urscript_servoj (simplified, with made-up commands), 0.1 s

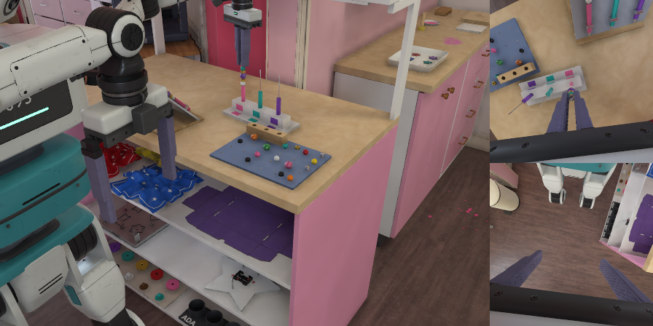R joints 113 7 -87 92 -67 94 -93, 371 37 235, 0 0 -100, 0 100 0, 128. L joints 69 119 -68 60 -84 98 -164, 76 780 180, -1 0 -100, -95 31 1, 13. Torso joints 377. Base. Camera 853 -380 665, -47 71 -52, 84 55 -1
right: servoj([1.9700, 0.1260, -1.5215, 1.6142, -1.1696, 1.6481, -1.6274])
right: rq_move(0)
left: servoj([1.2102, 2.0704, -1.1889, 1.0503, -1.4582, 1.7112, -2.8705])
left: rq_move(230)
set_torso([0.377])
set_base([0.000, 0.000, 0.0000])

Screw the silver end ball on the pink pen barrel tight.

left: servoj([1.2104, 2.0703, -1.1890, 1.0480, -1.4570, 1.7111, -2.8701])
left: rq_move(238)
